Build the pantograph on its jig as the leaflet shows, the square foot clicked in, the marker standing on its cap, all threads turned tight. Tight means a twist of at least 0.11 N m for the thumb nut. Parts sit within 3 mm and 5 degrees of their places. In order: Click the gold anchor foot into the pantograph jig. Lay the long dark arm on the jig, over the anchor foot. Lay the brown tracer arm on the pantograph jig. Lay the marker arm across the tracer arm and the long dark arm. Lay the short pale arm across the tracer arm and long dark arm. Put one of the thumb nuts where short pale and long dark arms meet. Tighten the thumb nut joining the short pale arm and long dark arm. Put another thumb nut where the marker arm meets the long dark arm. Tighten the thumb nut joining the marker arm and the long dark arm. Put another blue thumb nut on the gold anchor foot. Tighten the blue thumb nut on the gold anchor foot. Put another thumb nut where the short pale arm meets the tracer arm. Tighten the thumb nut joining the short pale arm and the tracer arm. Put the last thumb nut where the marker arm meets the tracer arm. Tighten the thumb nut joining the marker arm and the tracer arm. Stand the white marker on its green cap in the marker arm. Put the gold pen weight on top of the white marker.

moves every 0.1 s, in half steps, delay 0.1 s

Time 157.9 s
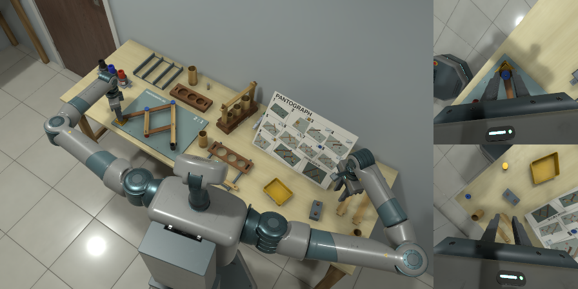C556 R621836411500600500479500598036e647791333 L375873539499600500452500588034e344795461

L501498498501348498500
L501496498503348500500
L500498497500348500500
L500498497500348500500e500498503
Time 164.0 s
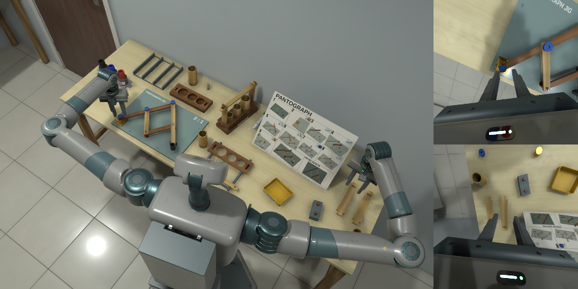C556 R644841424499600499419500558044e649796343 L379863533499600501600501500036e340792456

R621524568503388497500 L567428392
R620524567501388498500 L569432390
R618522565501388498500e500508585 L569434393
R617522564501390498500 L567436392
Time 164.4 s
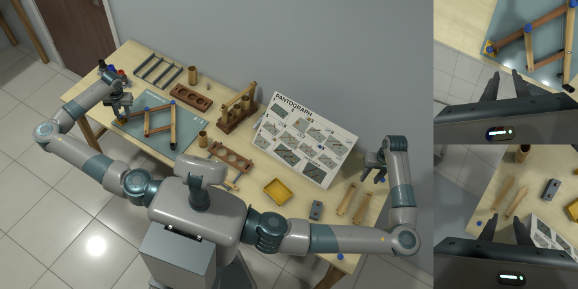C556 R663845434499600500400499501044e649799355 L389852517499600501600501500036e336791450

R614524564503392497500 L565436395
R612524563503394497500e492488601 L563436396
R606546560503400497500 L558442405
R601572558503406497500 L554448417
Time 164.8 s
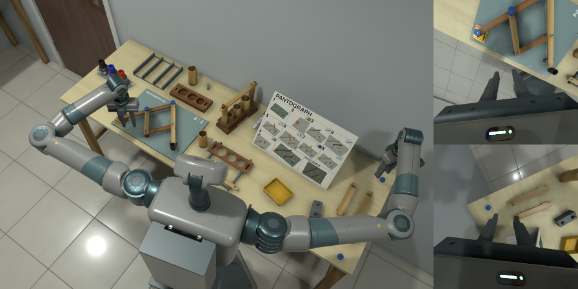C556 R681849444498600500416498446044e648798370 L400842501499600502600501500036e335790448

R580608545501426496500 L538464438
R553634527501450496500
R528634514
R512616505
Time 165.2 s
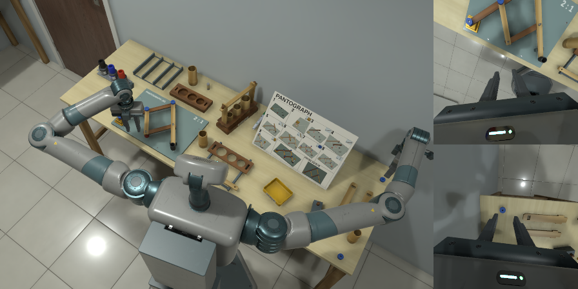C556 R693866451498600500443499418044e645803382 L405836492499600501600501500036e335789448

R503580500
L500498497
R498516499
R498504499501500498500
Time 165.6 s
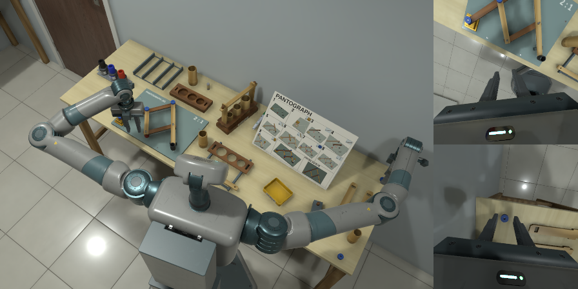C556 R694879452499600500445500417044e645807382 L406836491499600500600501500036e335789448

R498500499
hold
R498500499
R496510505500498500500
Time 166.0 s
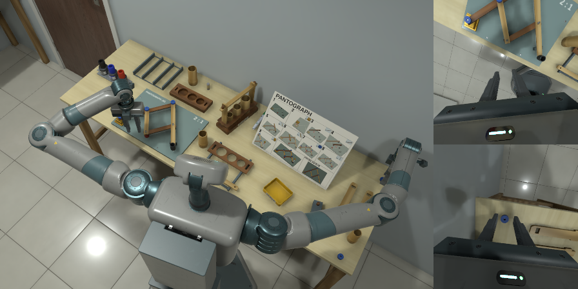C556 R694880452500600500445500417044e645808382 L406836491499600500600501500036e335789448

R493518508
R493520508
R495516503
hold
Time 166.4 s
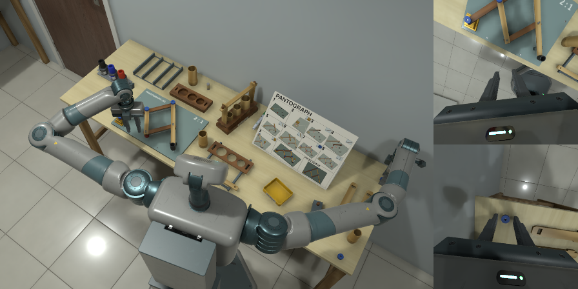C556 R694883453500600500446500416044e644809383 L406836491499600500600501500036e335789448

hold
hold
R498498499500498500468
hold
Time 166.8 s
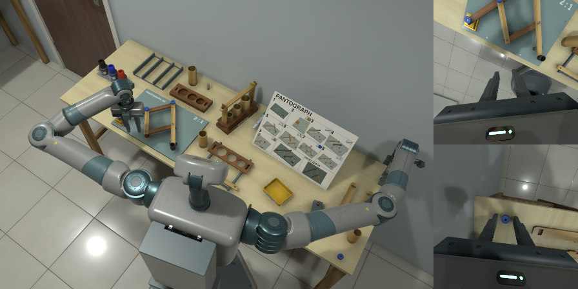C556 R693883453500600500446500416030e644809383 L406836491499600500600501500036e335789448

hold
hold
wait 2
R498460499
R497422497
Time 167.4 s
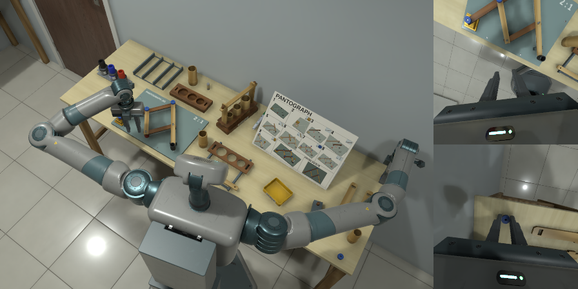C556 R693883453500600500446500416023e644809383 L406836491499600500600501500036e335789448

R491374495501498498500
R478350489500494500500
R450344481500486500500
R420354476499476502500
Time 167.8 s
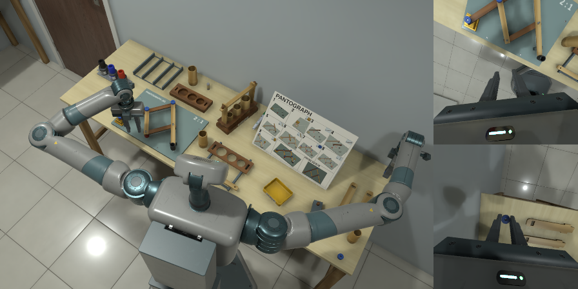C556 R691862452500600501449501414023e646801379 L406836491499600500600501500036e335789448

R387378468499466502500
R362400467499458502500
R343420470499450502500
R334432478499446502500
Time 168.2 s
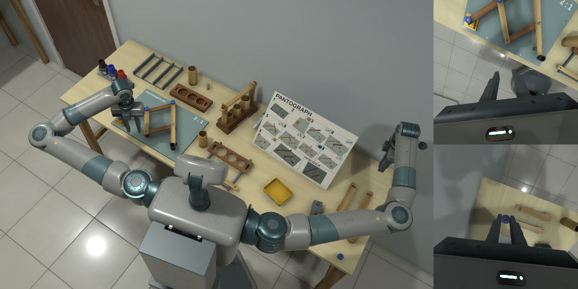C556 R672844448501600501467501406023e649796368 L406836491499600500600501500036e335789448

R328444491497444503500
R326452503497442503500
R324462520497440503500e497484537
R325470534499438502500e491474559 Le503498500
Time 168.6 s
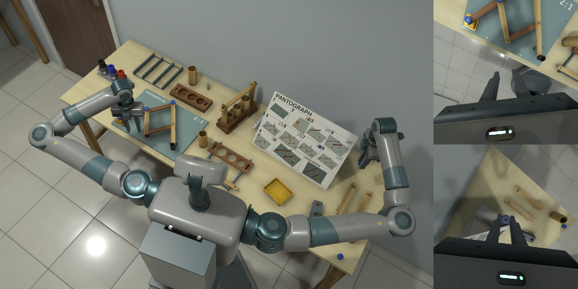C556 R645836448502600500498500400023e649794367 L406836491499600500600501500036e335789448

R328480549499438502500e486468580
R330490562500438503500e479466601
R337502578499440504500e470474620
R345510591500440503500
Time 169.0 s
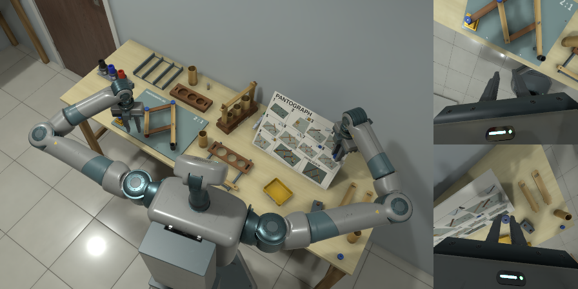C556 R619834457501600500531500405023e646789380 L406836491499600500600501500036e335789448

R354520601499442502500
R364524605502446501500
R388526596502454501500
R413522579502464501500
